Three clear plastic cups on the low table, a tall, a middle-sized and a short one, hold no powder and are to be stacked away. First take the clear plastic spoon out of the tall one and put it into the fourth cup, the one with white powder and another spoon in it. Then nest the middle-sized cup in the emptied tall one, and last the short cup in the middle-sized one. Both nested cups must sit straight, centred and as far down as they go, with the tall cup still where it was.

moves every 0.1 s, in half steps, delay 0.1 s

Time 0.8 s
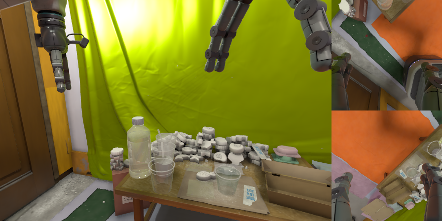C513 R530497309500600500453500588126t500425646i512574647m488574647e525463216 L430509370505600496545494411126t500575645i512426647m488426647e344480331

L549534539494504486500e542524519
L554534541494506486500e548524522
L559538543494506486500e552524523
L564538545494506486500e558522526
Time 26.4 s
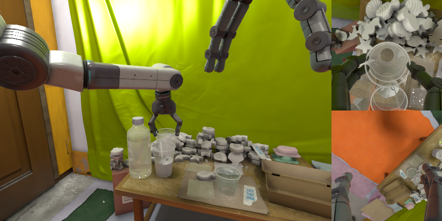C513 R530497309500600500453500588126t500425646i512574647m488574647e525463216 L500560416504597522598500479070t500547645i512459647m488459647e426493341

hold
hold
hold
Li500502500
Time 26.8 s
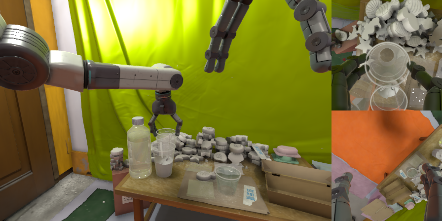C513 R530497309500600500453500588126t500425646i512574647m488574647e525463216 L500560416504597522598500479070t500547645i512459647m488459647e426493341

Lt500499500i500501500m500501500
Lt500501500i500499500m500499500
hold
Lt500502500i500498500m500498500
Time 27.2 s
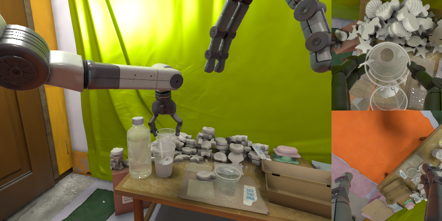C513 R530497309500600500453500588126t500425646i512574647m488574647e525463216 L500560416504597522598500479072t500548645i512458647m488458647e426493341

Lt500502500i500497500m500497500
Lt500504500i500496500m500496500
Lt500507500i500490500m500490500
Lt500505500
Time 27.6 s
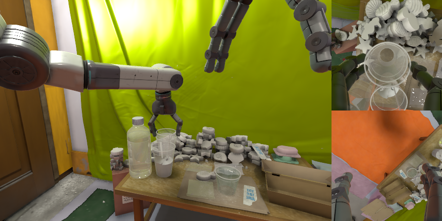C513 R530497309500600500453500588126t500425646i512574647m488574647e525463216 L500560416504597522598500479078t500550645i512455647m488455647e426493341

hold
hold
hold
hold
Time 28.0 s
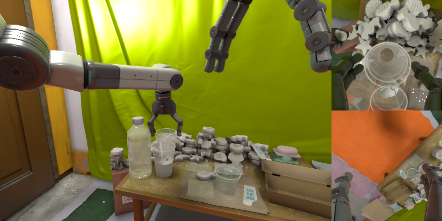C513 R530497309500600500453500588126t500425646i512574647m488574647e525463216 L500560416504597522598500479089t500554645i512447647m488448647e426493341

hold
hold
hold
hold
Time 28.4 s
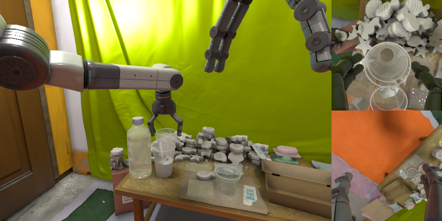C513 R530497309500600500453500588126t500425646i512574647m488574647e525463216 L500560416504597522598500479090t500554645i512447647m488448647e426493341

hold
hold
L499488499
L500466497
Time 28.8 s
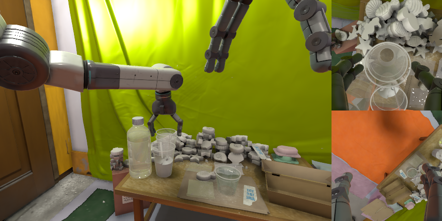C513 R530497309500600500453500588126t500425646i512574647m488574647e525463216 L500560416504597522598500479090t500554645i512447647m488448647e426493341

L511444488500502500500
L526432472500506500500
L544444451500514500500
L558466436500522500500e514502491
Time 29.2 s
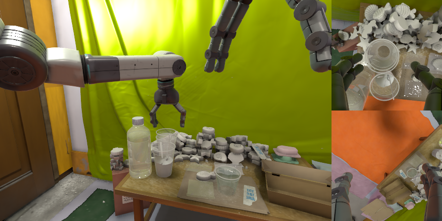C513 R530497309500600500453500588126t500425646i512574647m488574647e525463216 L503548412505597522597500477090t500554645i512447647m488447647e425493341

L569486425500530500500e519502488
L569498422500532500500
L569502422499534499500
L571502422499534499500
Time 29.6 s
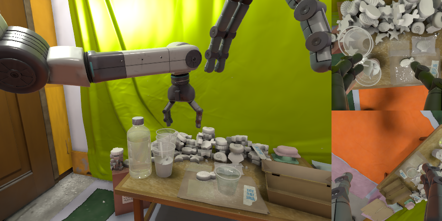C513 R530497309500600500453500588126t500425646i512574647m488574647e525463216 L517545397509597521590500457090t500554645i512447647m488447647e428494338

L570508423500534500500
L569518425500532500500
L566532428500524500500e541496475
L561544433500514500500e544494472
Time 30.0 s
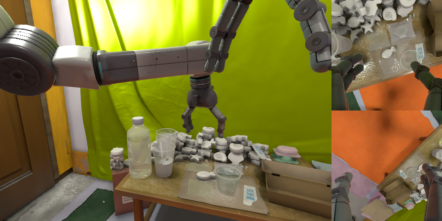C513 R530497309500600500453500588126t500425646i512574647m488574647e525463216 L532547381514597518578500437090t500554645i512447647m488447647e435495333

L554558438499508499500
L547564448
L535562462
L522546476
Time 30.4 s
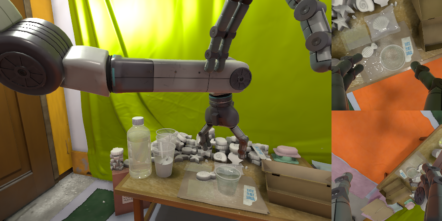C513 R530497309500600500453500588126t500425646i512574647m488574647e525463217 L543559368515598516574500433090t500554645i512447647m488447647e444494326

L509526487
L503510494
hold
hold
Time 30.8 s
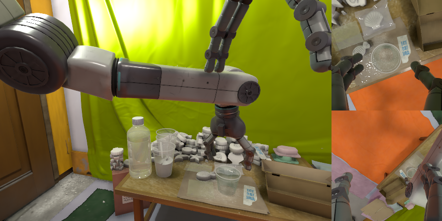C513 R530497309500600500453500588126t500425646i512574647m488574647e525463217 L546564366515597517574500433090t500554645i512447647m488447647e448493323

hold
hold
hold
hold
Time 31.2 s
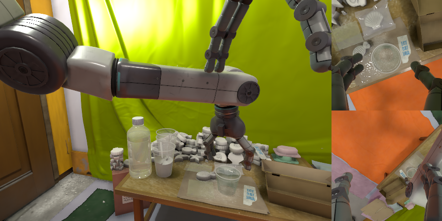C513 R530497309500600500453500588126t500425646i512574647m488574647e525463216 L545564366515597517574500433090t500554645i512447647m488447647e448493323

hold
L500516503t500495500i500502500m500502500
L500530506t500493500i500504500m500504500
L500540506
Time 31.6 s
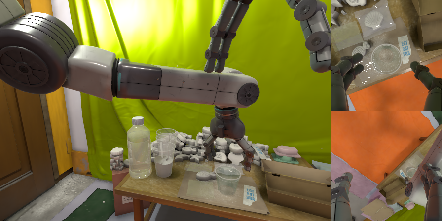C513 R530497309500600500453500588126t500425646i512574647m488574647e525463216 L546566366515597517574500433087t500552645i512448647m488448647e449493322

L500540503t500497500i500505500m500505500
L500538500i500505500m500505500
L500530500m500505500
L500518500t500498500i500505500m500505500
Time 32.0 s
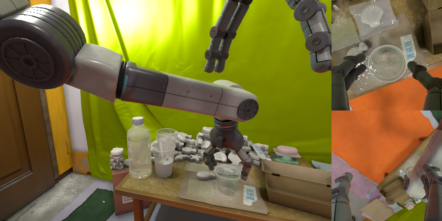C513 R530497309500600500453500588126t500425646i512574647m488574647e525463217 L546574367515597517574500433078t500548645i512453647m488454647e453491320

Lt500497500i500505500m500505500
Lt500497500i500505500m500505500
Lt500497500i500505500m500505500
L497502500t500497500i500505500m500505500
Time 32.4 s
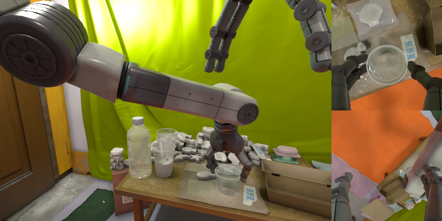C513 R530497309500600500453500588126t500425646i512574647m488574647e525463217 L546575367515597517574500433070t500546645i512458647m488459647e454490319

Lt500495500i500505500m500505500
Lt500495500i500505500m500505500
Lt500499500i500501500m500501500
Lt500497500i500503500m500503500
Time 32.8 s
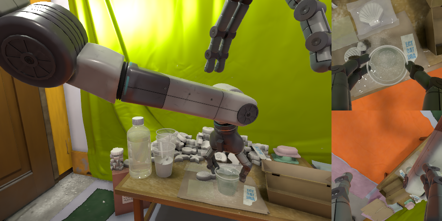C513 R530497309500600500453500588126t500425646i512574647m488574647e525463217 L546575367515597517574500433064t500544645i512462647m488462647e454490319

Lt500496500
Lt500495500
hold
Li500503499m500504499
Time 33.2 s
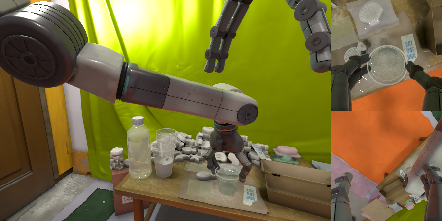C513 R530497309500600500453500588126t500425646i512574647m488574647e525463217 L546575367515597517574500433063t500543646i512462647m488462647e454490319

hold
hold
hold
hold
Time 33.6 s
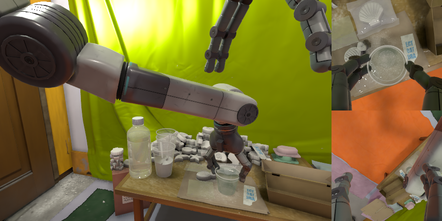C513 R530497309500600500453500588126t500425646i512574647m488574647e525463217 L546575367515597517574500433063t500543646i512463646m488463646e454490319

L500500500
Le499492510
Le498492517
L499498501
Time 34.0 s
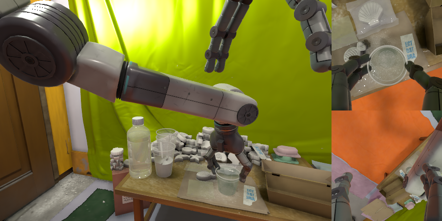C513 R530497309500600500453500588126t500425646i512574647m488574647e525463216 L546575367515597517575500433062t500543646i512463646m488463646e454490320

L499480499
L497456500
L499424501
L499406501
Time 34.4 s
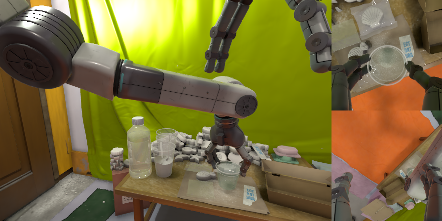C513 R530497309500600500453500588126t500425646i512574647m488574647e525463216 L546569367515597517574500433062t500543646i512463646m488463646e450491323

L496392504e478494534
L489394509e479490535
L474400525e478490536
L459414542e471490538
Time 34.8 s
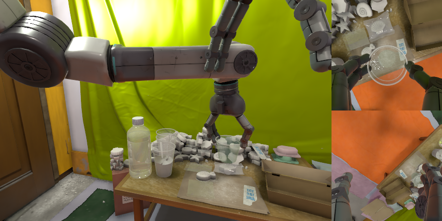C513 R530497309500600500453500588126t500425646i512574647m488574647e525463216 L545547368516597517574500433062t500543646i512463646m488463646e444491330

L443434562e461492543
L434458572e455494540
L427482577e452496538
L423492581e448496536
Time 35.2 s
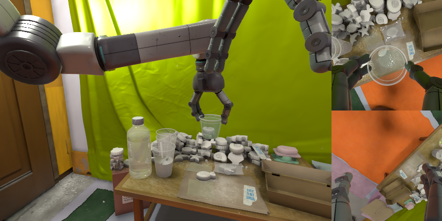C513 R530497309500600500453500588126t500425646i512574647m488574647e525463216 L533534381515597517574500433062t500543646i512463646m488463646e435490338

L422500583e448494534
L422502583e450492531
L422504583e453488528
L423510581e456488525
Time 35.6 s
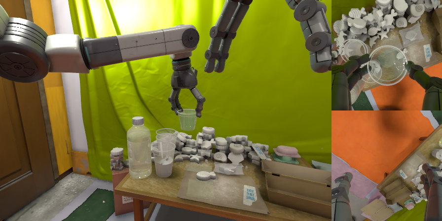C513 R530497309500600500453500588126t500425646i512574647m488574647e525463216 L517534398515597517574500433062t500543646i512463646m488463646e424489345

L429518578e461490522
L434528570e468492517
L446528556
L466520534
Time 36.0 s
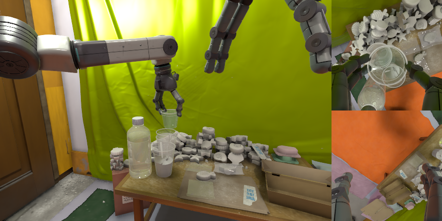C513 R530497309500600500453500588126t500425646i512574647m488574647e525463216 L503538414515597516574500433062t500543646i512463646m488463646e415487350

L481512518
L493506507
hold
hold
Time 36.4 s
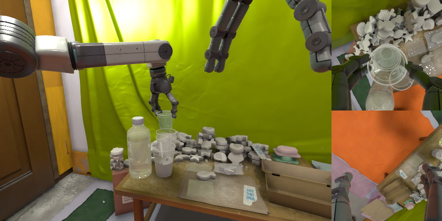C513 R530497309500600500453500588126t500425646i512574647m488574647e525463216 L500540417515597516574500433062t500543646i512463646m488463646e413487350

hold
hold
hold
hold
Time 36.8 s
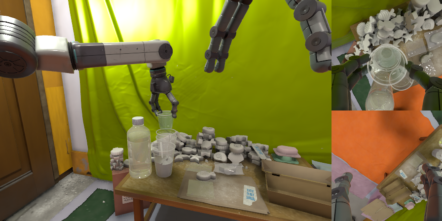C513 R530497309500600500453500588126t500425646i512574647m488574647e525463216 L500540417515597517574500433062t500543646i512463646m488463646e413487350

hold
hold
hold
hold
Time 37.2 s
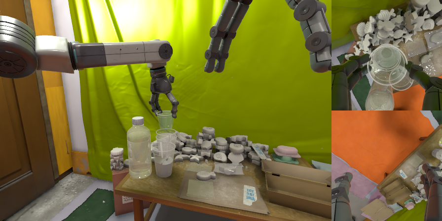C513 R530497309500600500453500588126t500425646i512574647m488574647e525463216 L500540417515597517574500433062t500543646i512463646m488463646e413487350

hold
hold
L499518501
L501536501
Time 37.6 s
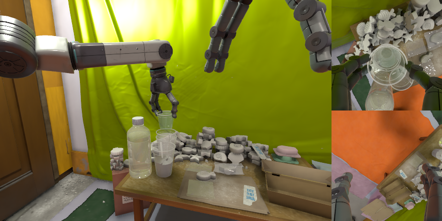C513 R530497309500600500453500588126t500425646i512574647m488574647e525463216 L500540417515597517574500433062t500543646i512463646m488463646e413487350

L500552500
L499554501
L497548500
L500534500
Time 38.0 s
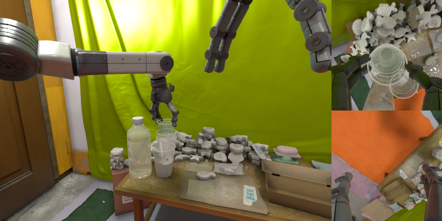C513 R530497309500600500453500588126t500425646i512574647m488574647e525463216 L500550417515598516574500433062t500543646i512463646m488463646e415488349

L500526500
L499522499
L500514500
L499506501
